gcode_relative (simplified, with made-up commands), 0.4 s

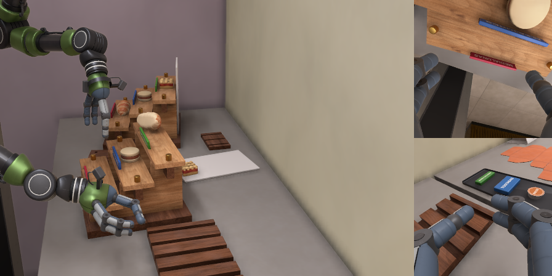R 460 -255 142, 87 -43 -26, -45 -90 0, 21, tips 0 -20 145, 12 18 147, -12 19 147. L 253 94 230, -6 -6 -100, 64 -77 1, 103, tips 0 61 145, 12 -59 147, -12 -60 147. Base. Camera 800 -1240 753, -16 92 -37, 99 17 0

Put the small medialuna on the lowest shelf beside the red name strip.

T1 G91 G1 X0.0 Y0.0 Z0.0 A0.0 B0.0 C0.0 S20.3
T2 G91 G1 X25.6 Y16.5 Z9.3 A-3.8 B3.6 C2.0 S104.5
T2 M100 (index) 0.0 -1.2 0.3
